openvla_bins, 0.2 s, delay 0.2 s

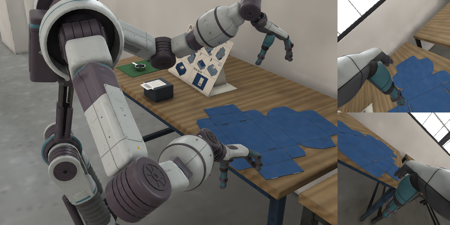R 254 223 1503, 26 81 53, 85 -45 28, 119, tips 21 -14 152, 30 130 154, 6 130 155. L 436 -221 1727, 2 88 47, -95 16 -27, 119, tips 22 14 152, 30 -130 154, 6 -130 154. Base. Camera 1741, -2 -88 -47

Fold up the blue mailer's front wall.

121 117 155 135 134 121 255 128 128 128 128 128 128 128 128 128 128 128 128 128 128 128 255 128 128 128 128 128 128 128 128 128 128 128 128
